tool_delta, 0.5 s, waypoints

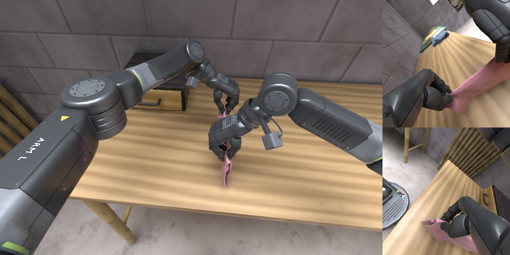R 89 428 295, 13 99 -2, -98 14 15, 0, tips 14 36 125, 21 51 126, 5 52 126, -13 48 122, -28 49 109. L 119 426 482, 13 99 -2, -98 13 15, 0, tips 16 -35 125, 21 -50 126, 4 -48 125, -12 -47 122, -28 -48 109. Base. Head 6 43. Camera 556, -1 73 69, 100 1 0

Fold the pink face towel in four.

R502546519518500500499t507543475i498475487m500487493r500498499l501500500 L502547520518500500500t506457476i497526486m502511494l500500500 B500500500 E501500
